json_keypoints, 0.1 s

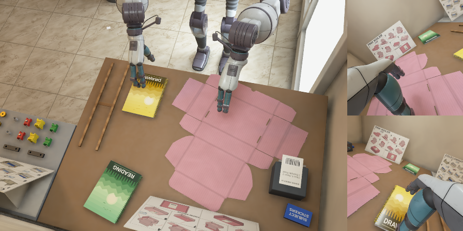R 738 -146 906, 7 21 -98, 100 -1 7, 119, tips 21 -14 152, 30 130 154, 6 130 155. L 789 212 952, 0 0 -100, -100 0 0, 119, tips 21 14 152, 30 -130 154, 6 -130 154. Base. Camera 1433 285 2087, -39 -20 -90, -28 96 -8
{"right": {"points": [729.9, -170.7, 1023.1, 668.7, -144.8, 901.4, 807.4, -146.4, 910.8], "thumb": [21.3, -13.6, 151.9], "index": [29.9, 129.6, 153.6], "middle": [5.7, 130.3, 154.5]}, "left": {"points": [789.3, 211.5, 1072.0, 719.7, 211.6, 952.1, 858.7, 211.6, 952.0], "thumb": [21.3, 13.5, 151.9], "index": [30.0, -129.7, 153.6], "middle": [5.8, -130.2, 154.5]}, "base": [0.0, 0.0, 0.000]}

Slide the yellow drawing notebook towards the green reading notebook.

{"right": {"points": [732.2, -172.8, 1006.2, 671.0, -147.0, 884.4, 809.7, -148.6, 893.7], "thumb": [21.2, -13.5, 151.9], "index": [30.0, 129.5, 153.6], "middle": [5.7, 130.2, 154.5]}, "left": {"points": [789.0, 211.4, 1071.8, 719.4, 211.6, 951.9, 858.4, 211.5, 951.7]}, "base": [0.1, 0.0, 0.000]}
